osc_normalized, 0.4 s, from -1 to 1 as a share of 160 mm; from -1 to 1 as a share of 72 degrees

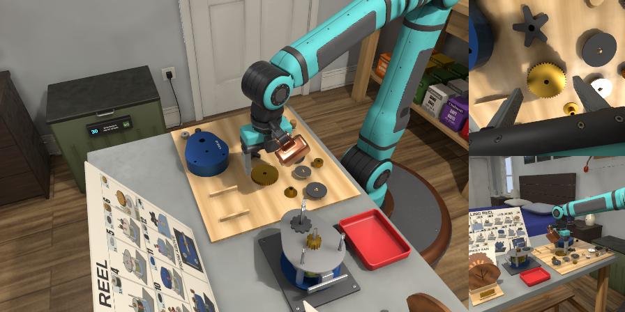R 484 110 898, 0 0 -100, -100 0 0, 82. Camera 750 708 1510, -22 -71 -66, -94 34 -4

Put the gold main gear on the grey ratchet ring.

[0.005, 0.000, -0.096, -0.001, 0.002, 0.000, -0.48]
